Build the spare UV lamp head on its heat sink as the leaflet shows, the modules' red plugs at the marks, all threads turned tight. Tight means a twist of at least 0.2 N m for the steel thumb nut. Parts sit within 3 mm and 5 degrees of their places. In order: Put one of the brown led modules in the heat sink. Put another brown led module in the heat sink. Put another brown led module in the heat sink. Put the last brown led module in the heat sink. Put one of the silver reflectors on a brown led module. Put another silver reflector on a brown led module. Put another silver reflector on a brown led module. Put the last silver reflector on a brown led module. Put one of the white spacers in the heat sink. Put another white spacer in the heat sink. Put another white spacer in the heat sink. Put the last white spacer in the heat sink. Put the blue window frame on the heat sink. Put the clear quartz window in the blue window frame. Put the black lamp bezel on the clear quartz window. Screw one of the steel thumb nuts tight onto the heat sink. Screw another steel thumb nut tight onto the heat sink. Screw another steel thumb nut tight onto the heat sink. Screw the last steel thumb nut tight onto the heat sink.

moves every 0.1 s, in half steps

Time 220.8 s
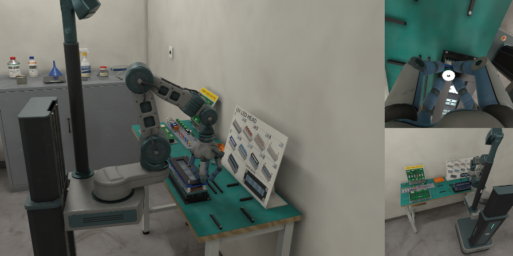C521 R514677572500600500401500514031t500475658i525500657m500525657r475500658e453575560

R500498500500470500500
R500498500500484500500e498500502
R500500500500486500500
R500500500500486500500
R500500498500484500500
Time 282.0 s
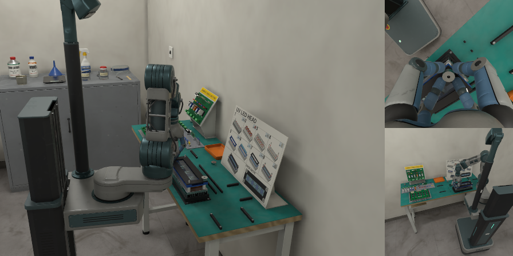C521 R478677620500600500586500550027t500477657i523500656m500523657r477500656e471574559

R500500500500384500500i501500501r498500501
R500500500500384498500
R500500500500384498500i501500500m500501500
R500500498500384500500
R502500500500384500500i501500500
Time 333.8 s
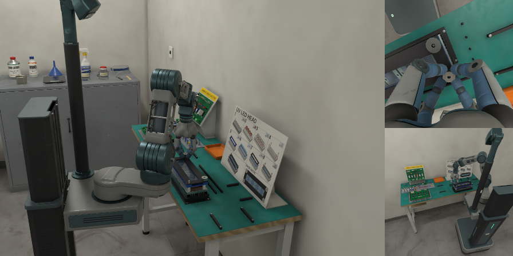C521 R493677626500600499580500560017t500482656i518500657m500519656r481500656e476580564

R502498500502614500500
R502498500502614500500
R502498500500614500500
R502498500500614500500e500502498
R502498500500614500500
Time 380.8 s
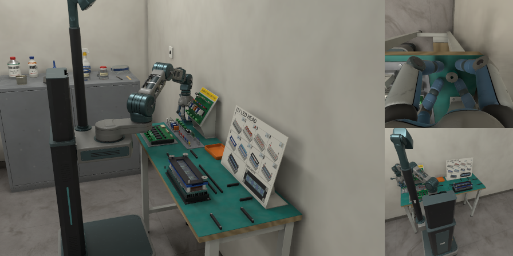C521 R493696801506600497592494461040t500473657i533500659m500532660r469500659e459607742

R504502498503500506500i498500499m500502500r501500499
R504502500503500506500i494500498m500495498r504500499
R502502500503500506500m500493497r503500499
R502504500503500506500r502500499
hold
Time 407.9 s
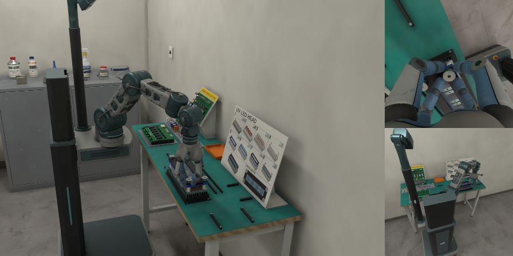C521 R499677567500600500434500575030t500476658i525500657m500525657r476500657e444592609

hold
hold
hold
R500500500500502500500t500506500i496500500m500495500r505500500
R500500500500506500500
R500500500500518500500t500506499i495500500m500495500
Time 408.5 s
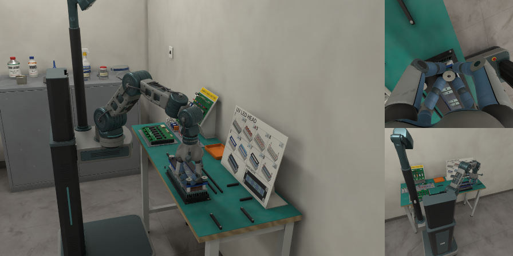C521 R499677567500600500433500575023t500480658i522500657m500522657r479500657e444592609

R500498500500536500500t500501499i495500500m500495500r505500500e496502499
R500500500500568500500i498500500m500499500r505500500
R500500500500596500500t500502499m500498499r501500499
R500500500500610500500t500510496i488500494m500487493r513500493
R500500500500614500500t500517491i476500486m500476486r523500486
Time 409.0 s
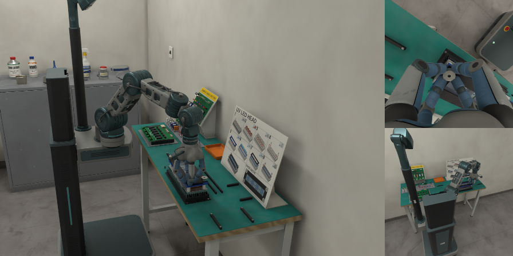C521 R499677567500600500494500600020t500481657i520500658m500520658r481500657e444591609

R500500500500614500500t500521488i469500480m500469480r530500480
R500498500500614500500i470500481m500470481r529500481
R500498500500614500500i471500482
R500498502500614500500e502498502
R500498502500614500500
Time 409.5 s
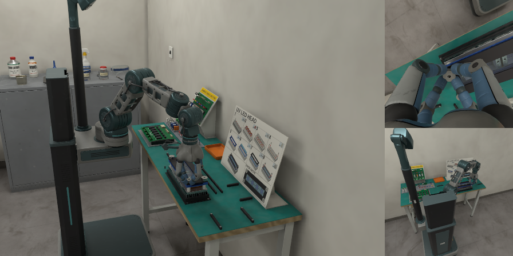C521 R499677566500600500583500556017t500482656i519500657m500519657r482500657e446590611

R500498500500614500500
R500498500500614500500
R502498500500614500500
R502498500500614498500
R502498500500614498500
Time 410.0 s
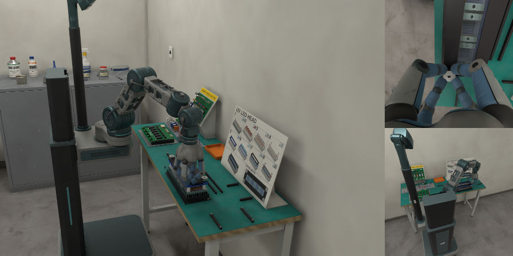C521 R498677567500600500590500456017t500482656i519500657m500519657r482500657e448588613

R502498500500614500500
R502498500500614500500
R502498500500614500500
R502498500500614500500e505498505
R502498500500614500500
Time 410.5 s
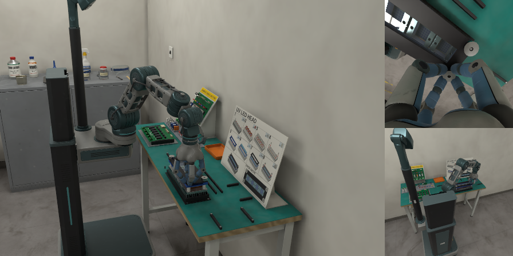C521 R498677567500600501508501400017t500482656i518500657m500519657r482500657e451588615

R502498498498614500500
R502496498498614500500
R500498498500614500500
R500496498500614498500
R500496498498606498500
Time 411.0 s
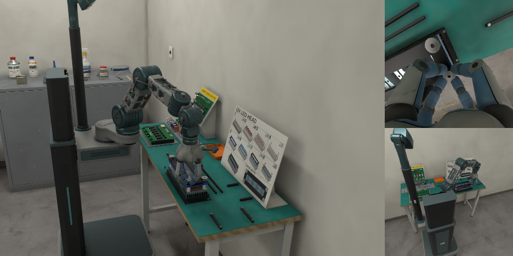C521 R499677567500600501418500443017t500482656i519500657m500519657r482500657e453588617

R500496498498568500500
R500496498500526500500
Rt500519490
hold
hold
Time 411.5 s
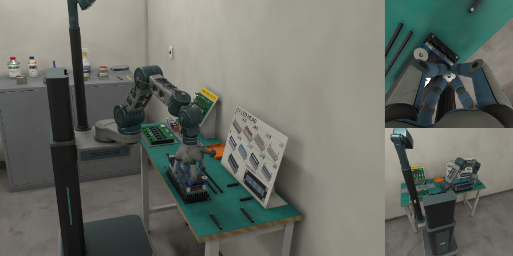C521 R499677567500600500405500470017t500482657i519500657m500519657r482500657e454588618

R500496498498494500500t500510495i484500492m500484492r515500492
R500496498498480500500t500500499i500500499m500501500r501500500
R500498498500444500500t500498500i502500500m500502500r498500500e489500491
R500498498500406500500t500496500i504500500m500504500r496500500
R498498498500386500500
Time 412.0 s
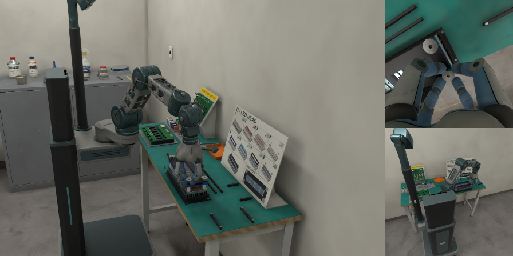C521 R499677566500600500429500429025t500478657i522500657m500522657r477500658e453588617

R500500502500382500500r499500499
R500500502500382500500
R500500500500384500500t500499500r499500500
R500500500500384502500i501500500m500501500
R500500502500384502500t500498500
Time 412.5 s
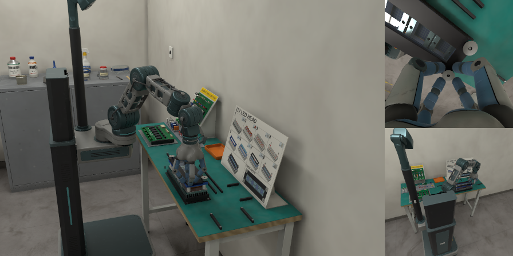C521 R499677566500600500528500404028t500477657i524500657m500524657r477500657e451588615

R500500502500384500500i501500500r499500500e486504488
R500500502500384500500
R498500498500384500500
R500500500500384500500
R500500500500384500500
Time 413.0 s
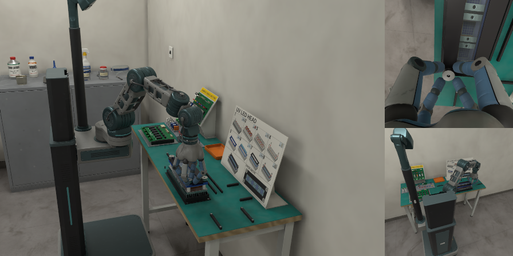C521 R499677567500600500598500478030t500475657i524500657m500524657r476500657e448589613

R500500500500384500500
R500500500500384500500
R500500500500384500500
R498500500498384500500
R500500500498384500500e489506491
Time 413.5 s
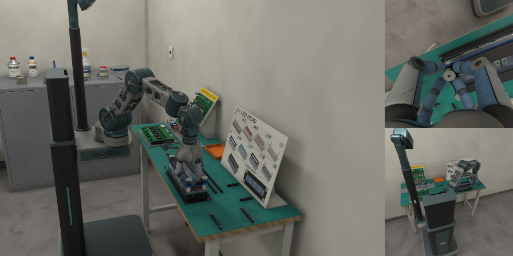C521 R499677567500600500567500575030t500475657i524500657m500524657r476500657e446590611

R500500502498384500500
R498500500500384500500
R500500500500384500500
R500500500500384500500
R500498500500384500500
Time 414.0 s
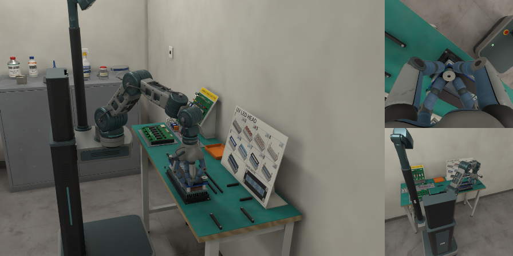C521 R498677566500600500467500594030t500475657i524500657m500524657r476500657e444591609

R500498500498392500500
R500500502498432500500
R500500500500474500500
hold
hold
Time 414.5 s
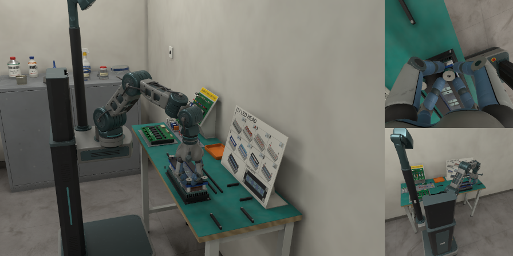C521 R499677567500600500432500573030t500475657i524500657m500524657r476500657e444592609

hold
R500500500500502500500t500504500i496500500m500496500r504500500
R500500500500506500500
R500500500500520500500i496500500m500495500
R500500500500536500500t500504500i496500500m500495500r504500500e498502498
R500500500500568500500i501500500m500501500r499500500
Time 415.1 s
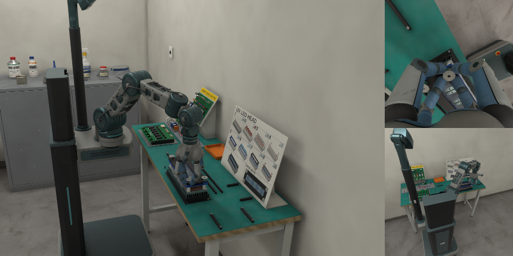C521 R499677567500600500448500585021t500480657i521500658m500520658r480500657e444592609

R500500500500596500500t500499500i499500499m500498499r501500500
R500500500500610500500t500506496i488500494m500486493r512500494
R500500500500614500500t500514492i476500487m500475486r523500487
R500498500500614500500t500519490i470500482m500469481r529500482
R500498500500614500500
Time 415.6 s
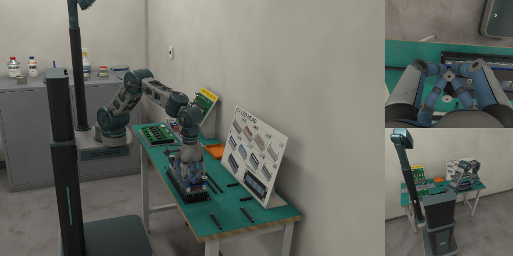C521 R499677567500600500544500590018t500482656i519500656m500519657r482500656e445590610

R500498500500614500500e502498504
R500498500500614500500
R500498500500614500500
R500498500500614500500
R500498500500614500500
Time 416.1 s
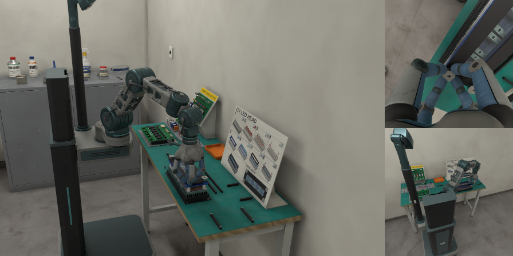C521 R499677567500600500600500507018t500482656i519500656m500518657r482500656e447589611

R500498500500614500500
R500498500500614500500
R500498500500614500500e504498503
R500496500500614500500
R500496500500614500500
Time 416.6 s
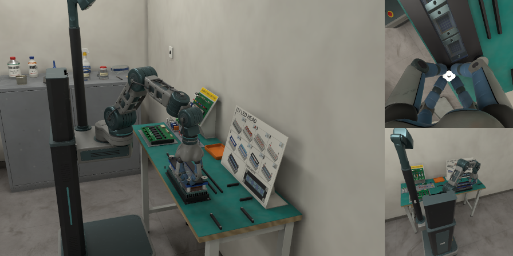C521 R498677567500600500556500417018t500482656i519500656m500518657r482500656e449588613

R502498500500614500500
R500496500500614500500
R500496500500614500500
R500496500500614500500
R500496500500614498500
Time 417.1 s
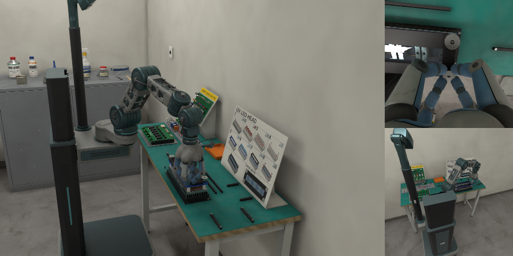C521 R499677567500600501457500410018t500482656i518500656m500518657r482500656e452588616

R500496500500614500500
R500496500500612500500e505500505
R500496500500606500500
R500496500498568500500
R500496500498526500500
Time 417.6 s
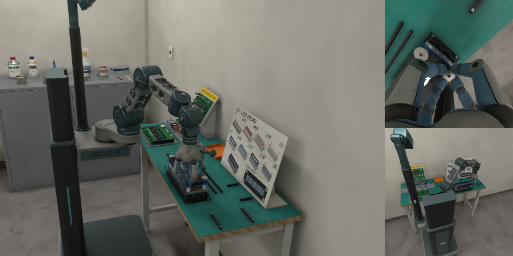C521 R499677567500600500405500470017t500482656i518500656m500519657r482500656e454588617

hold
hold
R500496500500494500500t500513494i478500488m500477487r521500489
R500496500500480500500t500504498i492500496m500492496r507500496
R500496500500442500500t500499500i501500500m500501500r499500500
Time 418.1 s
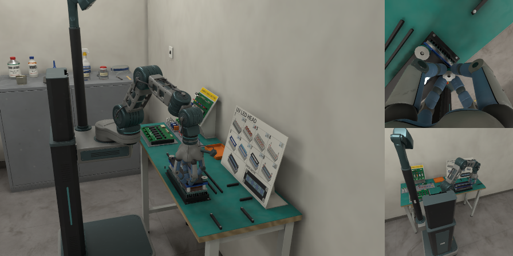C521 R499677567500600500409500459019t500481656i519500657m500519657r481500657e453588618

R500498500500404500500t500497500i503500500m500503500r497500500
R500498500500384500500t500497500i504500500m500503500r497500500
R500500500500380500500
R500500500500380502500e486502486
R500500500500380502500
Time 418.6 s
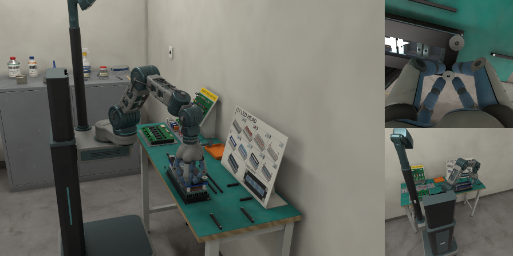C521 R499677567500600499490499401026t500478656i523500657m500523657r477500657e451588615

R498500500500380500500t500499500i501500500m500502500r499500500
R500502502502380500500t500498500i502500500m500503500r498500500
R500500500500380500500
R500500500500380500500t500498501
R500500502500380500500r499500501
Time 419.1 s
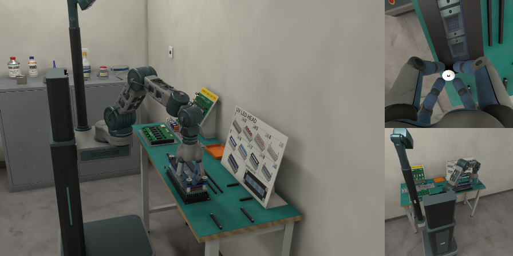C521 R499677567500600500584500446031t500475657i525500657m500525657r476500657e448588613

R500500500500380502500r499500501
R500500498498380500500t500499500
R500500500500380500500r499500500e487506492
R498498502500380500500i501500501
R500500500500380500500
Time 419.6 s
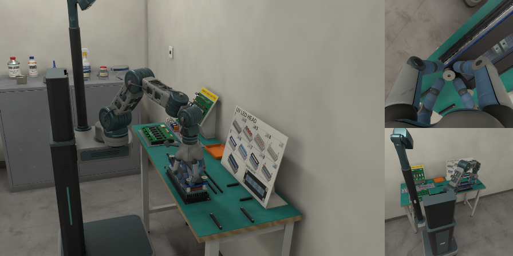C521 R499677566500600500586500550033t500474657i526500657m500526657r474500657e446589611

R500500500498380500500
R500500500498380500500
R500500500500380500500
R500500500500380500500
R500500500500380500500e491510491
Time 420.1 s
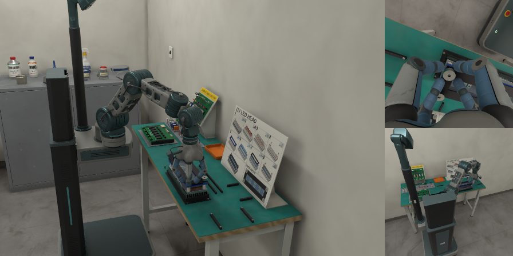C521 R499677567500600500494500600033t500474657i526500658m500526657r474500657e445591610

R500500500498388500500
R500500500500428500500
hold
R500500500500496500500
hold
hold
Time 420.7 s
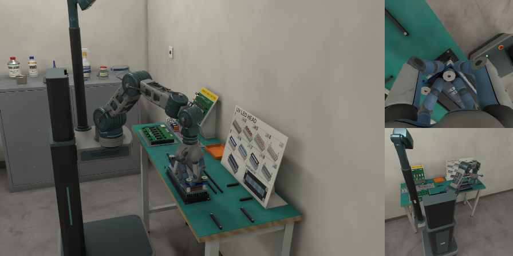C521 R499677566500600500453500588033t500474657i526500658m500526657r474500657e444592609

R500498502500504500500t500504500i494500499m500495500r505500500
R500498500500506500500
R500500500500518500500t500504500r505500500
R500500500500536500500t500504500i496500500m500495500r505500500
R500500500500570500500t500504500i499500500m500499500r505500500
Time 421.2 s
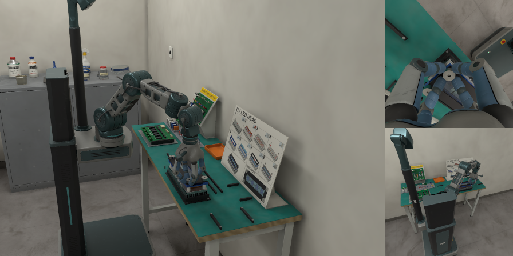C521 R499677567500600500466500594023t500479657i521500657m500521658r479500658e444592609

R500500500500602500500t500504500i501500500m500501500r500500499
R500500500500618500500t500506497i489500495m500488494r512500494
R500500500500620500500t500513492i477500488m500476487r523500487
R500500502500620500500t500519489i469500481m500467480r531500481e502498504
R500498502500620500500m500469481
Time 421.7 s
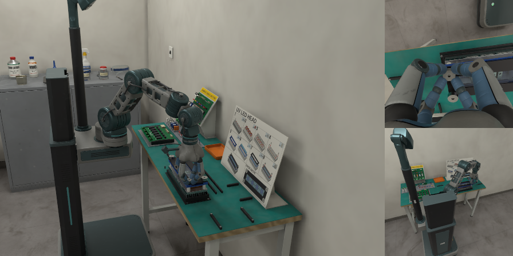C521 R499677566500600500562500578018t500482656i519500657m500519657r482500657e445590610

R500498500500620500500t500517490r529500482
R500498500500620500500
R500498500500620500500m500471482
R500498500500620500500
R500498500500620500500
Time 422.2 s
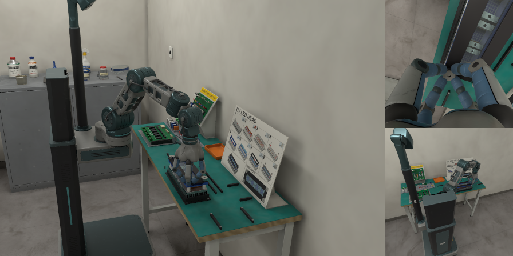C521 R498677567500600500598500480018t500482656i519500657m500519657r482500657e448589612

R502498500500620500500
R502498500500620500500e504498503
R502498500500620498500
R500498500500620498500
R500498500500620500500
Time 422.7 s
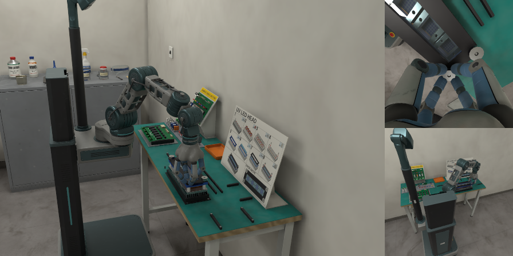C521 R498677567500600500527500404018t500482656i519500656m500519657r482500657e450588614

R502498500502620500500
R500498500500620498500
R500498500500622498500
R500498498500618500500
R500498498500598500500
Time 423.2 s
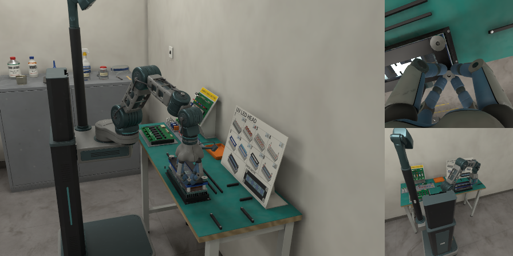C521 R499677567500600500428500431017t500482656i518500656m500518657r482500657e453588617

R500498500500574500500
R500498500500552500500
R500498500500534500500
R500498500500520500500
R500498500500512500500
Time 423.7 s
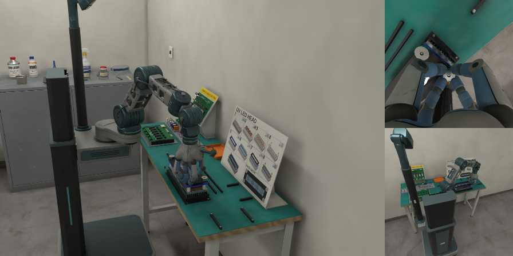C521 R499677567500600500406500466017t500482656i518500656m500518657r482500657e454588618

R500498500500508500500
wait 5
R500496500
hold
hold
Rt500510495i482500490m500482490r519500490
Rt500502500i497500499m500497499r503500499
Rt500498500i502500500m500502500r498500500
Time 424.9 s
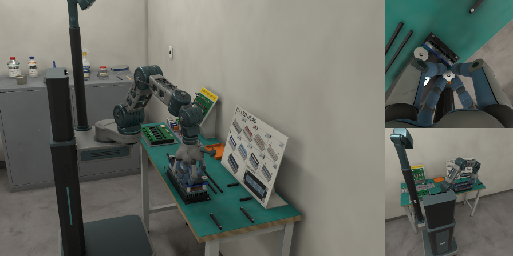C521 R499677567500600500405500468020t500480656i519500657m500520657r480500658e454588618

Rt500497500i504500500m500504500r497500500
Rt500494499i507500499m500507499r493500499
Rt500492500i507500500m500508500r492500499
Rt500494501m500506500r494500500
Ri503500501
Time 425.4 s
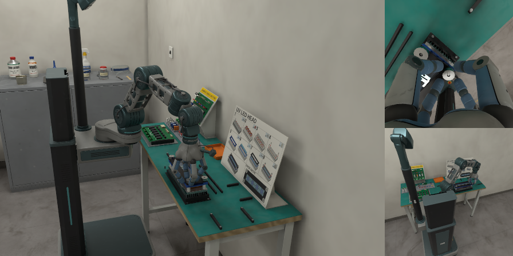C521 R499677566500600500405500470038t500471657i527500657m500528657r472500657e454588618

hold
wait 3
R500494500
R500482500
R500472500500496500500e488494501
R500468500500484500500
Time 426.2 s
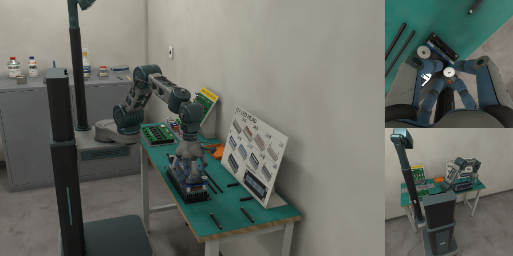C521 R499673567500600500406500467038t500471657i528500657m500529657r471500657e453587618

R506472501500474500500
R528480511500468500500
R547490520500464500500
R555496523500462500500
R553500522500462500500
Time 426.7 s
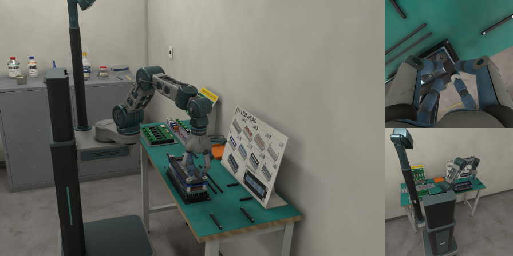C521 R508669570500600500420500440038t500471657i528500657m500529657r471500657e456588619

R547506518500462500500
R534512514500464500500
R517520506500468500500
R504526501500472500500
R498526500500476498500
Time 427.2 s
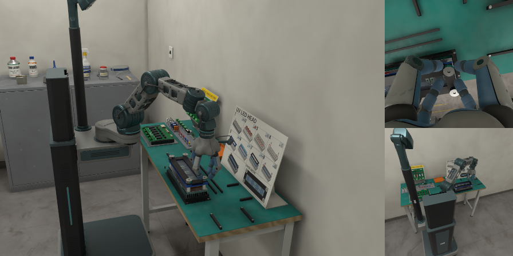C521 R514674572500600500442500419038t500471657i528500657m500529657r471500657e461592618

R500522500500482498500
R500516500
R500510500
hold
hold
R500500500t500502500i497500500m500498500r503500500
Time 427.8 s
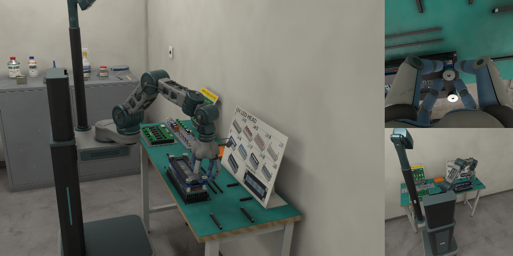C521 R514677572500600500446500416038t500471657i528500657m500529657r471500657e461592618

R500500500500502500500t500504500i496500500m500496500r505500500
R500500500500504500500i496500500
R500500500500504500500t500504500i496500500m500496500r505500500
R500500500500508500500t500504500i496500500m500496500r505500500
R500500500500512500500t500504500i496500500m500496500r505500500
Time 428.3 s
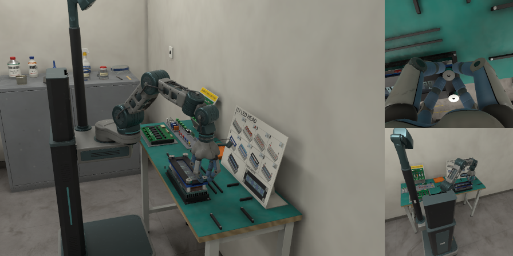C521 R514677572500600500442500418026t500478657i522500657m500523657r479500657e461592618

R500500500500522500500t500504500i495500500m500496500r505500500
R500500500500534500500t500504500i495500500m500496500r500500499
R500500500500546500500t500504501i501500500m500496501r499500500
R500500500500552500500t500501500i498500499m500499500r503500499
R498500500500548500500t500507496i486500494m500488494r515500494
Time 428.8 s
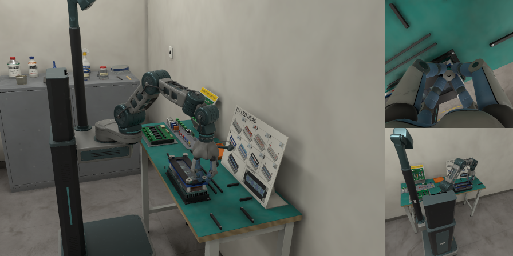C521 R514677572500600500417500444021t500480658i520500658m500521658r480500658e462592619

R500500500500540500500t500515491i475500486m500476486r525500487
R500498500500526500500
R500498500500516500500t500515491i474500485m500476485r525500486
Rt500517490i472500483m500473483r528500484
Rt500519489i469500480m500470480r530500481
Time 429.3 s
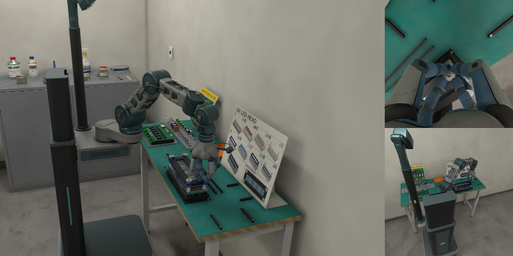C521 R514677573500600500409500459019t500481656i519500657m500520657r481500657e463593619

Rm500470481
hold
Rt500518490i470500481
Rt500510495i484500492m500484492r516500492
Rt500501500i499500500m500501500r499500500
Rt500498500i502500500m500502500r498500500
Rt500496500i504500500m500504500r496500500
Rt500492499i508500499m500507499r493500499
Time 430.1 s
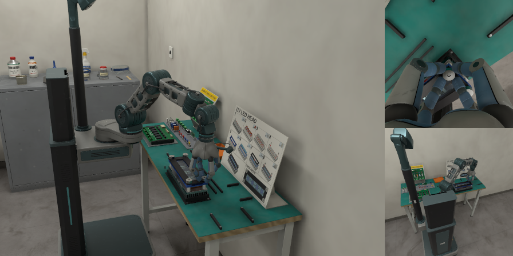C521 R514677572500600500409500459026t500478657i522500658m500523657r477500658e463593619

Rt500492500i508500499r493500499
Rt500495501i505500500m500504500r495500500
hold
hold
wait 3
R500492500
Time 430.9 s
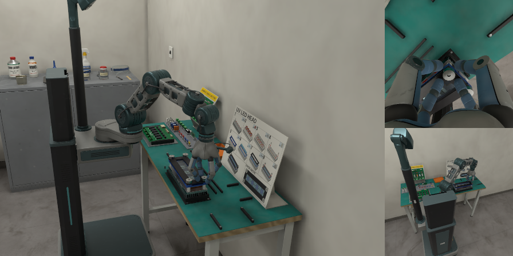C521 R514677572500600500409500460038t500471658i529500658m500528657r471500657e463593619

R500478500
R498454502
R498426502e486486504
R493406507e481480508
R480400517e474474517
